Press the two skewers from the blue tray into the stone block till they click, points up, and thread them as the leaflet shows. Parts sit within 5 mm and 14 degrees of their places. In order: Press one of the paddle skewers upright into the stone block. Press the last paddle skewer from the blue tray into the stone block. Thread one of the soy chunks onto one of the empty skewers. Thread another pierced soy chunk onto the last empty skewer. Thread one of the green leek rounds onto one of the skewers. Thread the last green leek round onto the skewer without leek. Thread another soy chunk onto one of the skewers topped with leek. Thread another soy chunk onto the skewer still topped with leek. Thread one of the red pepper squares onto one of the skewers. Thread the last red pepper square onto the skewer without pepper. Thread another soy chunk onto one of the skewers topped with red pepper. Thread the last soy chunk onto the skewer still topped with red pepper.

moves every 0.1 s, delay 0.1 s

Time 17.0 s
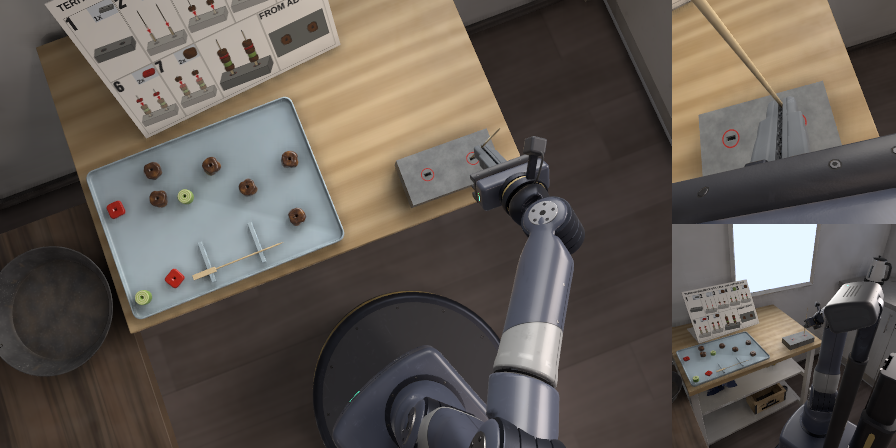C583 R565737310477571567595500532002e550658200

R500499500500503500500
R500499500500510500500
R499500499500514500500
R499500499500516500500
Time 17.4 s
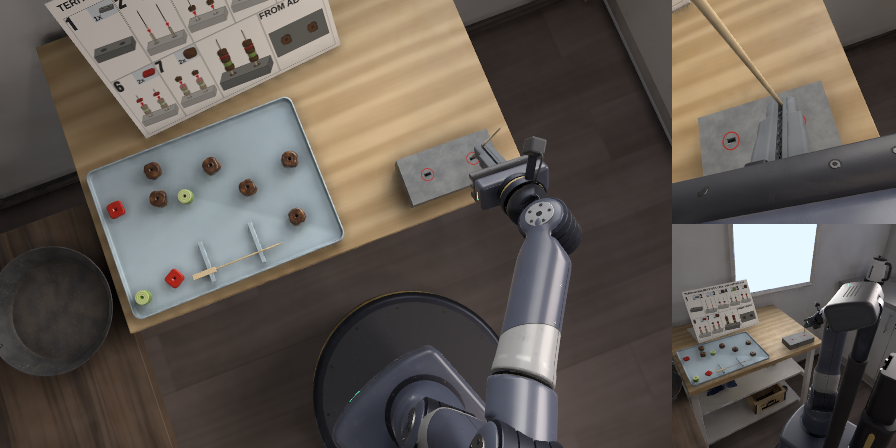C583 R565737310481571568596500527002e550658199

R500499500500516500500
R500500500500515500500
R500500500500513500500
R500499500500510500500
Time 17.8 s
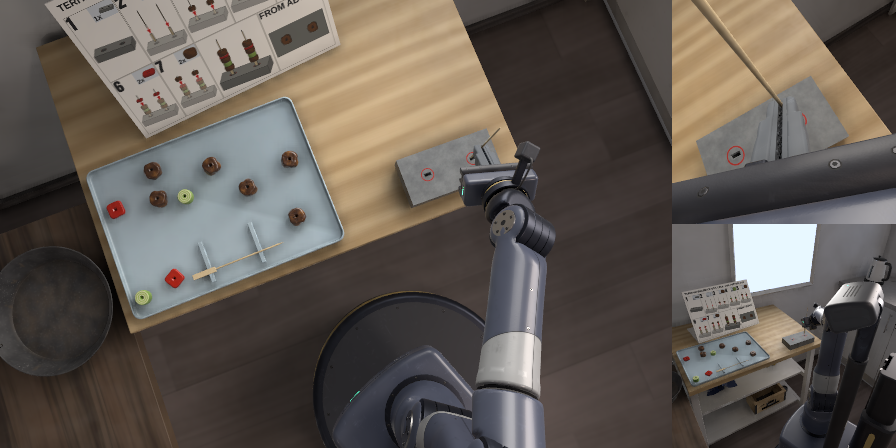C583 R565737310498571570600500503002e547658195

R500500500500509500500
R500500500500508500500
R500500500500506500500
hold
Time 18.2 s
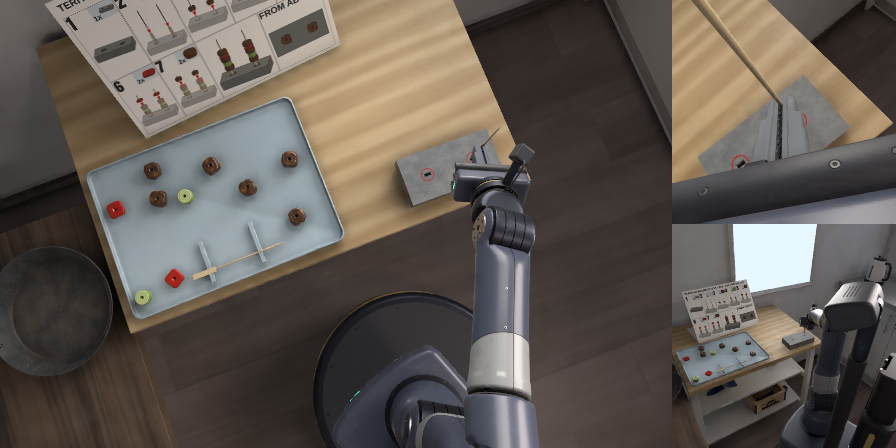C583 R565737310508571570599500489002e546658194

hold
hold
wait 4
R500502500
R501504500
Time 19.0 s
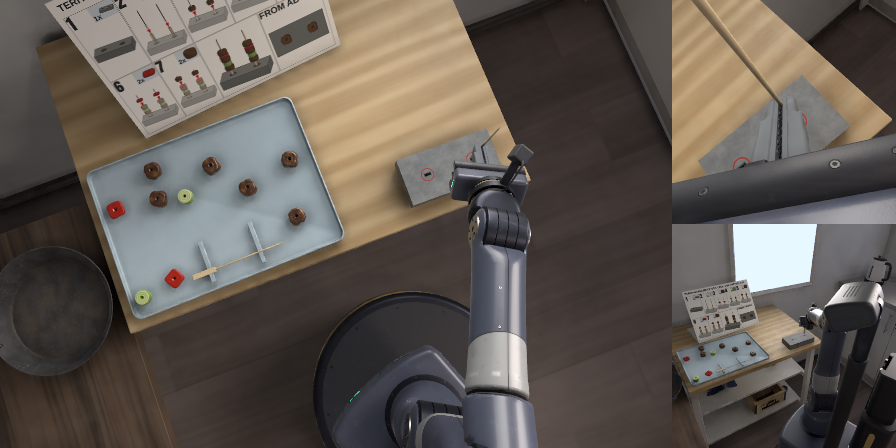C583 R565737310509571570599500487002e546658194

R502505499
R502505499
R501505500
R500505500
